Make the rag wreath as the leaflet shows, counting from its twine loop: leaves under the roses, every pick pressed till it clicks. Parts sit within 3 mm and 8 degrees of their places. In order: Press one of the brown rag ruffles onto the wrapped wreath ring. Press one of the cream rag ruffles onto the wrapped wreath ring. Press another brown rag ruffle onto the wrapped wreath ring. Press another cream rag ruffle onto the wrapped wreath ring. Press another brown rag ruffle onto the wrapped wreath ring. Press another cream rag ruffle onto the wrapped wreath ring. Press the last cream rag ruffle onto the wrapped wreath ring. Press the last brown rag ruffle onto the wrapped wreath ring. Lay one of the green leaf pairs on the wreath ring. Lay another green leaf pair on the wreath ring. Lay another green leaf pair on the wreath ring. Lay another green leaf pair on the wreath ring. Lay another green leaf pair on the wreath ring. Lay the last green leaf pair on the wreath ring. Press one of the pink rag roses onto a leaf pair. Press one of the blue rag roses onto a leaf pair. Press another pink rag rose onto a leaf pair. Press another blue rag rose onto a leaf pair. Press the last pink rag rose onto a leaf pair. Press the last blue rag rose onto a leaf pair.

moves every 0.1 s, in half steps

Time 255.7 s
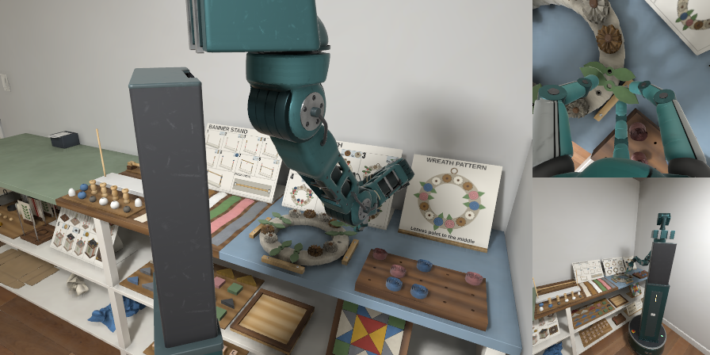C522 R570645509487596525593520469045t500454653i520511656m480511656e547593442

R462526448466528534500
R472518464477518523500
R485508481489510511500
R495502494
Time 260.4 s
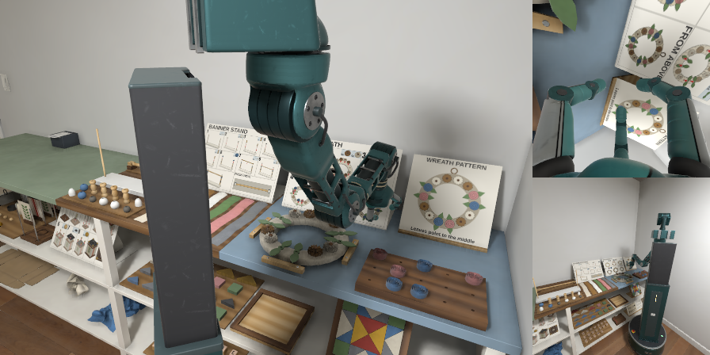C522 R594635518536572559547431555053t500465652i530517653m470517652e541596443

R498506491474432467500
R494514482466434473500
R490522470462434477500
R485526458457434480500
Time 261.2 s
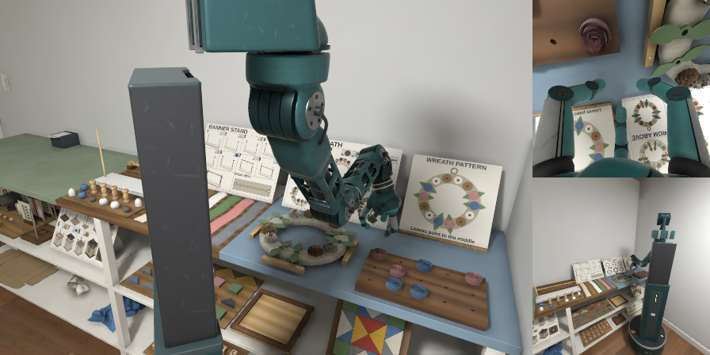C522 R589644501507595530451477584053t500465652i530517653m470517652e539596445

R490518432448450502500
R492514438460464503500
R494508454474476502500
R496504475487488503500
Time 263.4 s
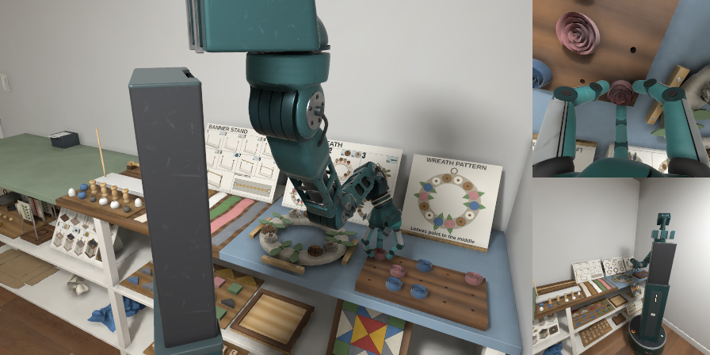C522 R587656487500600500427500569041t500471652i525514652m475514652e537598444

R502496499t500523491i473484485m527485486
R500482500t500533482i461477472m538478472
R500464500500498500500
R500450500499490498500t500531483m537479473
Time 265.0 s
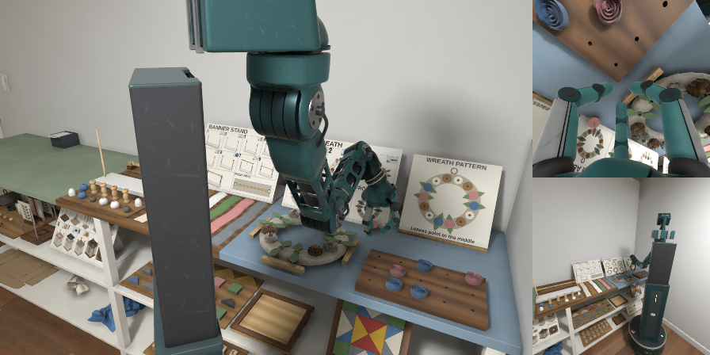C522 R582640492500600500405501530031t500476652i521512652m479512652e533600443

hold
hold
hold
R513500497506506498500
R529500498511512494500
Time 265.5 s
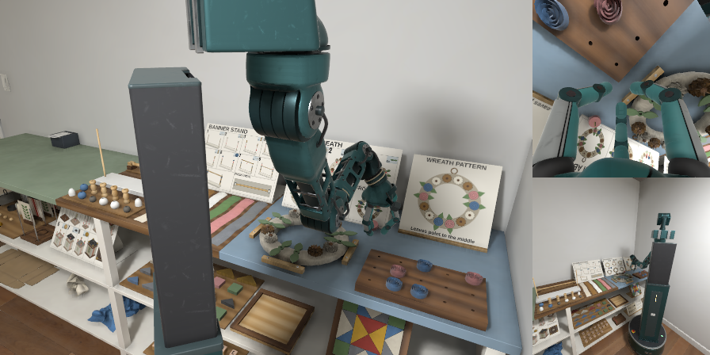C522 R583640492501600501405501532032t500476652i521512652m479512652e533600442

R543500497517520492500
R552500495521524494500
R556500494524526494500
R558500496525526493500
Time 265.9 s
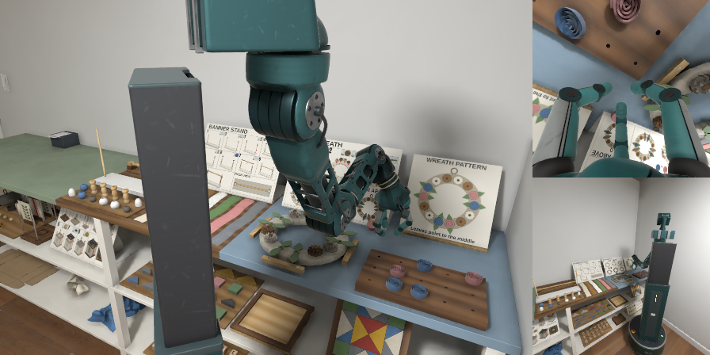C522 R594640491507599515412499547032t500476652i521512652m479512652e537600440

R558500496525526493500
R555500496525524496500
R546498497520520497500
R535500496516514498500
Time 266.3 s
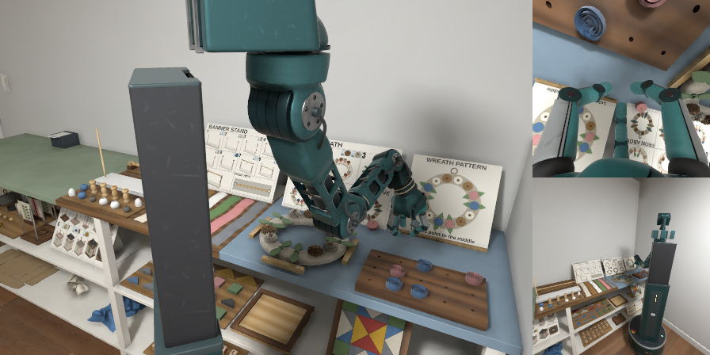C522 R605640491514595529420493560032t500476652i521512652m479512652e541600437

R519500498509508498500
hold
hold
R499500498500500500500
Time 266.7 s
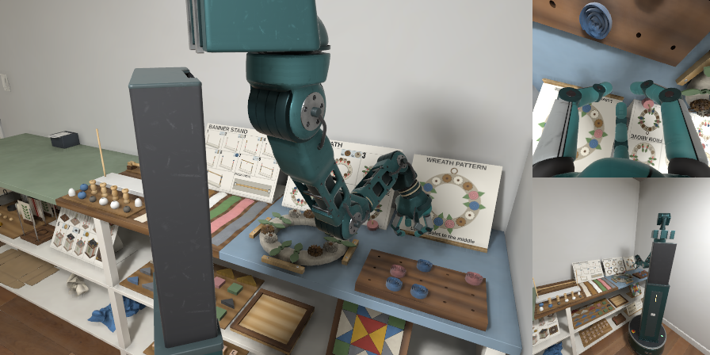C522 R608640491516593533423490564032t500476652i521512652m479512652e541600436

B500500501
R500500500 B503500510
B507500527
R500500503 B511500545
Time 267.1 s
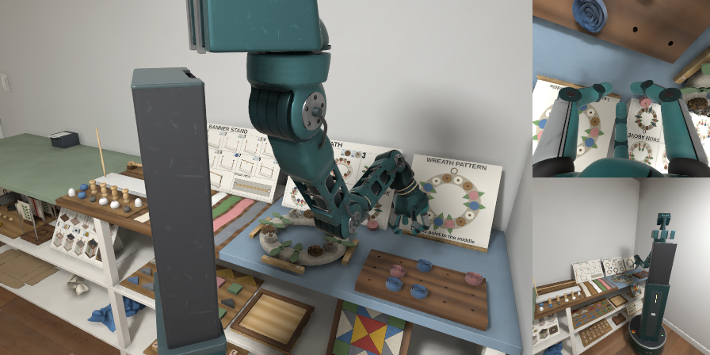C522 R606639495515593534421490561032t500476652i521512652m479512652e541600438

R501502504 B514501557
B516501562
R500502503 B515501558
B512501548
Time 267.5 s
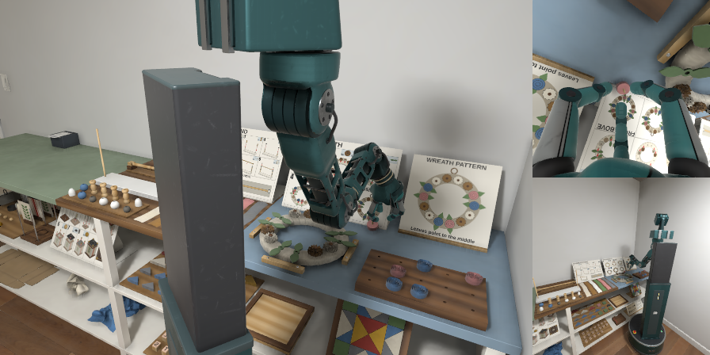C522 R593640517509593536412490546032t500476652i521512652m479512652e539600449

B508500532
R499496496 B504500514
hold
R502498496
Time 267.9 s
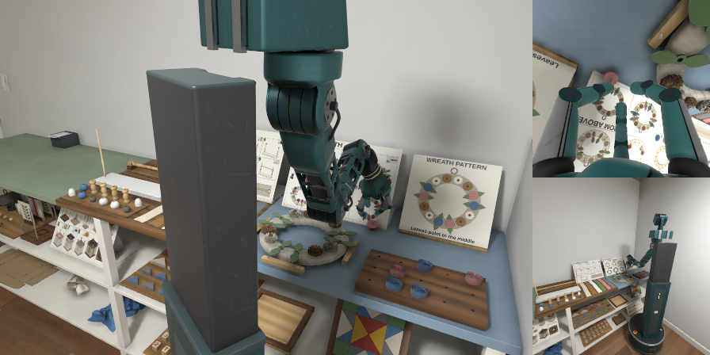C522 R587640524507593536409491541032t500476652i521512652m479512652e537600453

hold
hold
hold
R506500511506504501500
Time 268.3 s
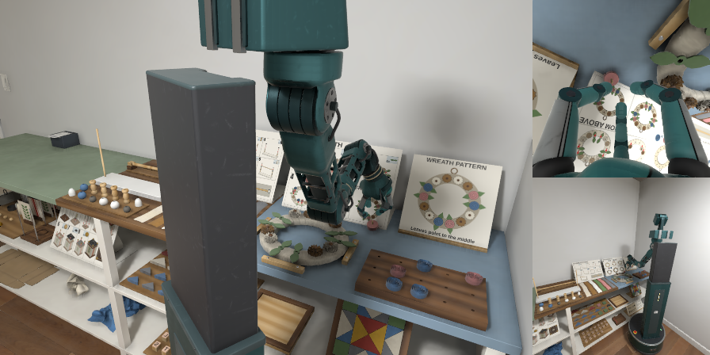C522 R588640523507593536409490541032t500476652i521512652m479512652e538600453

R512500521511506501500
R519500534520510503500
R523502543525514503500
R524504547526514505500
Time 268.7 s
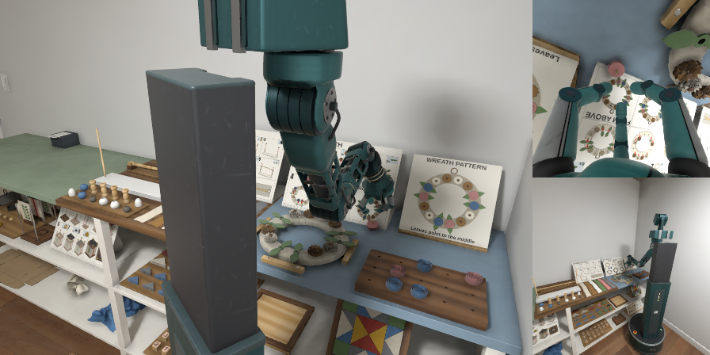C522 R591640530508587548413483546032t500476652i521512652m479512652e540598454

R521510544526514505500
R516520533526514505500
R512528521526512505500
R507530509524510504500
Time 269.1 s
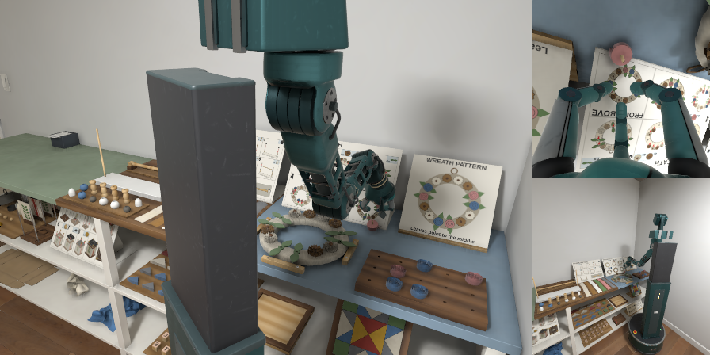C522 R595643538510578561418472550032t500476652i521512652m479512652e541598454

R502526503517506502500
R500516500508504501500
hold
R500502500
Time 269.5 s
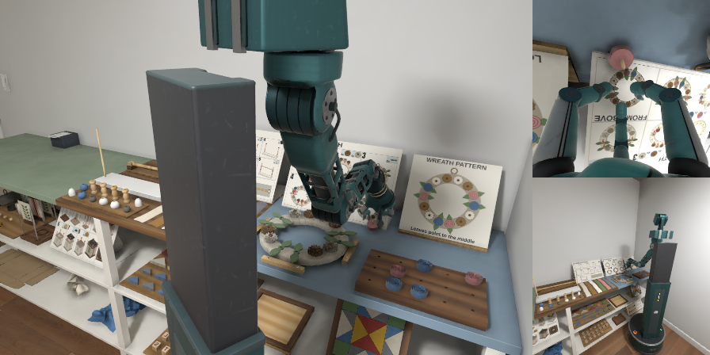C522 R596647539512572569421465550032t500476652i521512652m479512652e540599452

hold
hold
hold
Rt500503501i497499501m497502500
hold
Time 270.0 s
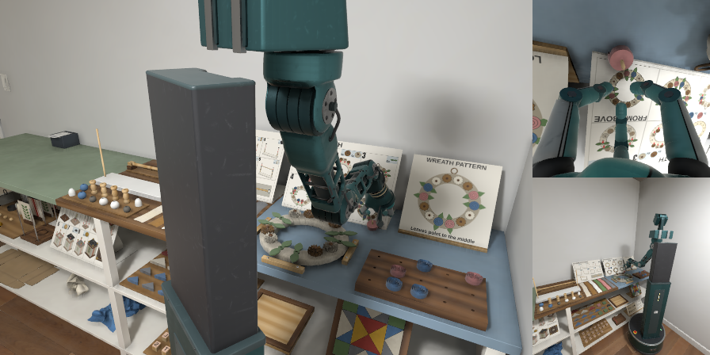C522 R596647539512572569421465550031t500477653i520512653m478513652e540599452

Rt500503501m497502500
Rt500503500i497499500m496502500
Rt500503500m496502500
Rt500503500i497499500m496502500
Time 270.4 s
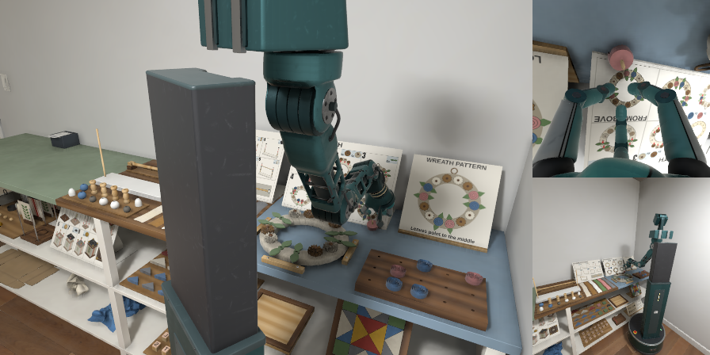C522 R596647539512572569421465550030t500481653i517510653m474515652e540599452

Rt500503500i497499500m496503500
Rt500503500m495503500
Rt500503500i497499500m495503500
Rt500503500m495503500
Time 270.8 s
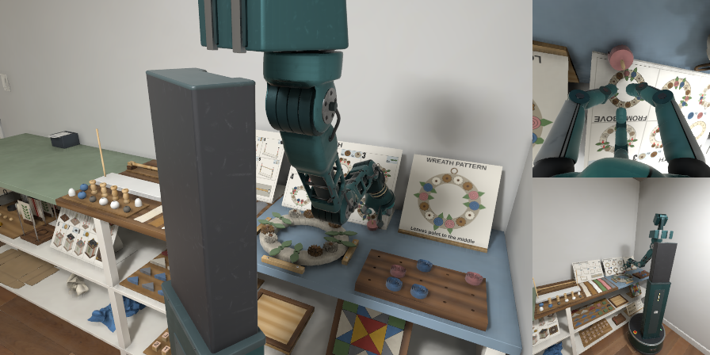C522 R596647539512572569421465550029t500484653i515509653m469518652e540599452

Rt500504500i497499500m495503500
Rt500504500m495503500
Rt500505499i497499500m495503500
Rt500504499
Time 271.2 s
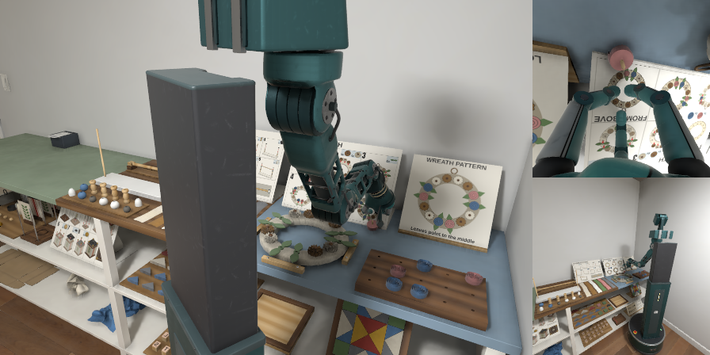C522 R596647539512572569421465550028t500490653i512507653m463522652e540599452

Ri497499500
Ri497498500
Ri497498499
Ri495497498
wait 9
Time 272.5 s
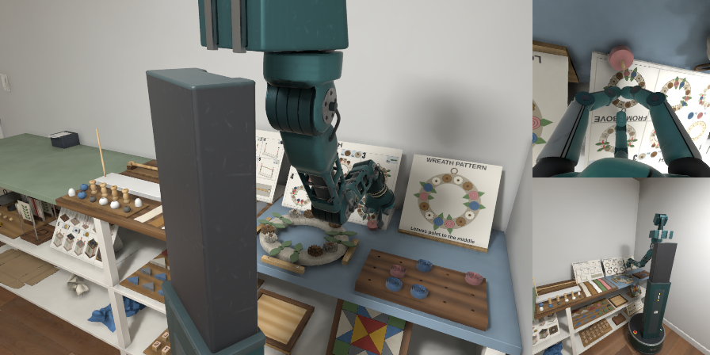C522 R596647539512572569421465550024t500491652i507504652m461522652e540599452

R500510500
R499522498
R499528498500498500500
R499528498
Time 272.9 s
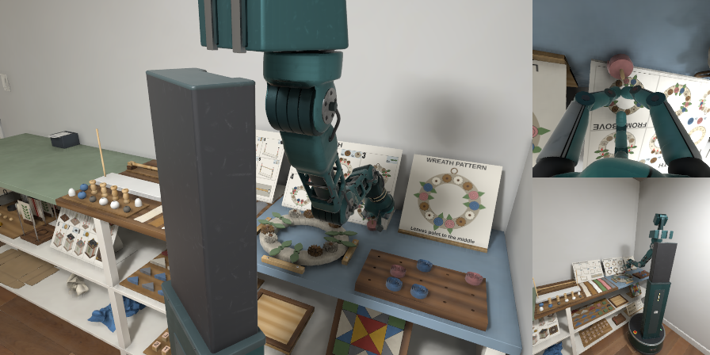C522 R595652539511572569420465549024t500491652i507504652m461522652e540599452

R499524498
R499520496
R499516493
R500512490
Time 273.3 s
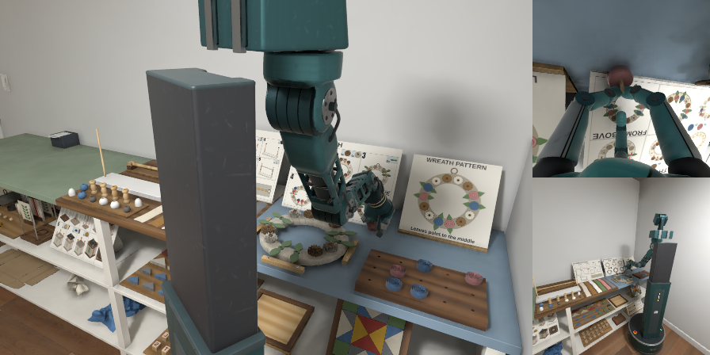C522 R595656538511572569420465549024t500491652i507504652m461522652e540600452

hold
hold
R500500500
hold
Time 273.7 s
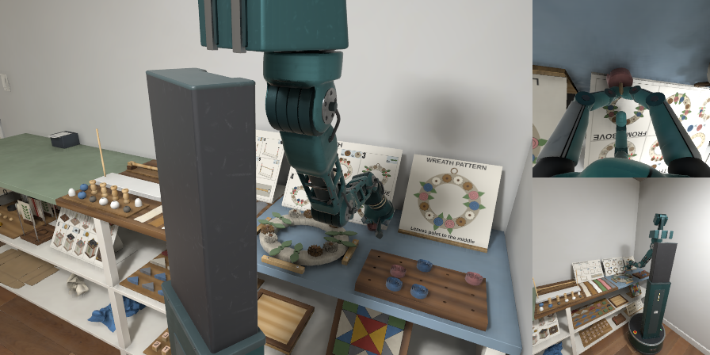C522 R595656537511572569420465549024t500491652i506504652m461522652e540600451

R499500498
R498498494498500501500
R499498488497500502500
R500498487491500502500
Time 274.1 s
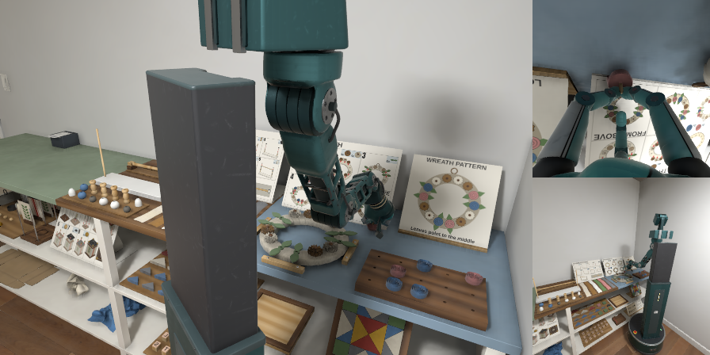C522 R595656536510573567421465550024t500491652i506504652m461522652e540600450

R499498488486500501500
R497500490482500503500
R497502490482500503500
R499502488481500502500
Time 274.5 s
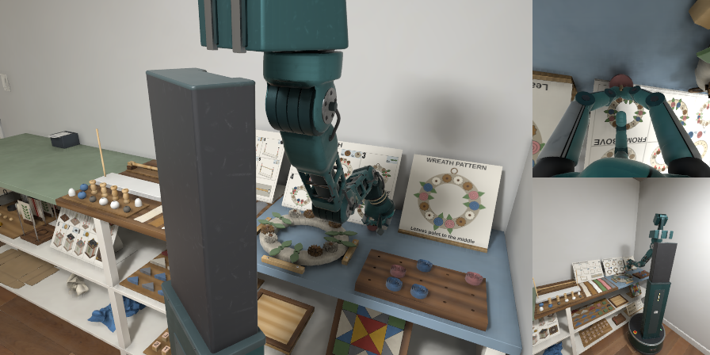C522 R594656533509581558421471554023t500492652i506503652m461522652e541599453

R499504488481500502500
R499506488481500505500i500500499
R500508490481500505500
R499510493481500502500
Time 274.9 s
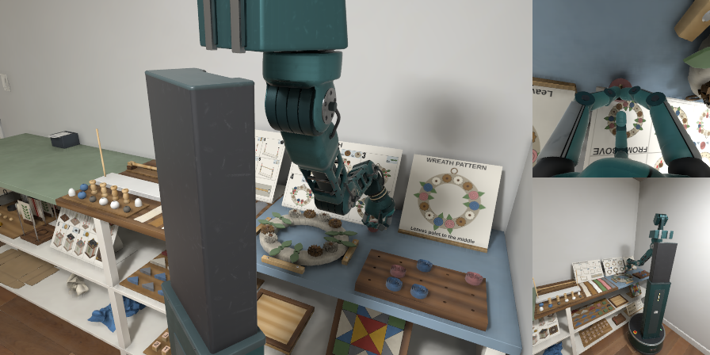C522 R594657530507589546422476558023t500491653i505503650m461522652e543595457

R499510493481500502500
R499512493485500504500
R499510493491500502500
R498508491t500501500
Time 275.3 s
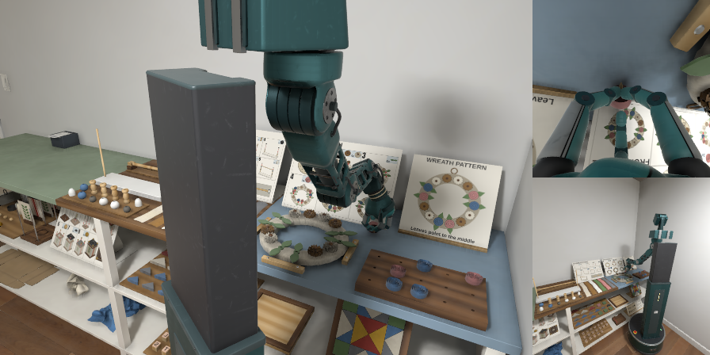C522 R594659528506593537422481560024t500491652i506504651m461522652e544592461

R498508491497500500500t500501500
R498508491t500502500
R499508493i500500499
R499510493t500501500
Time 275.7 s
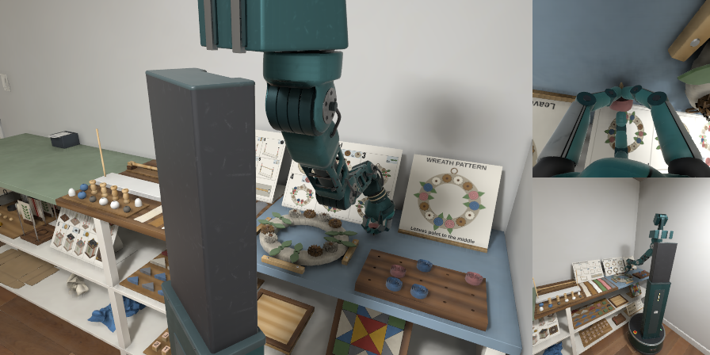C522 R594661526506593537422481560024t500493653i508504651m461522652e544593460

R498510494t500499500
R499508496t500498500i499500500
R499506496t500499500
hold
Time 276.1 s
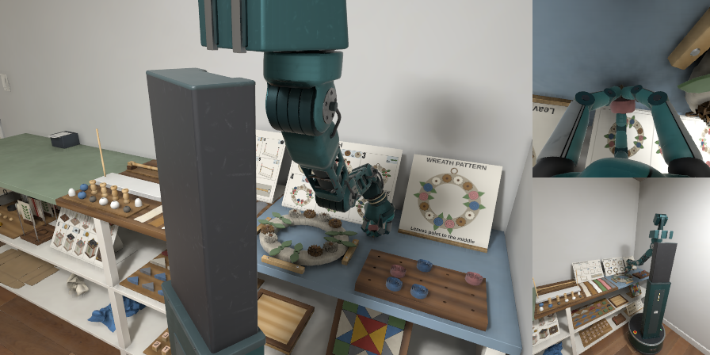C522 R593662525506593537422481560025t500491653i508504651m461522652e543594458

hold
hold
hold
R500490490
R498480481
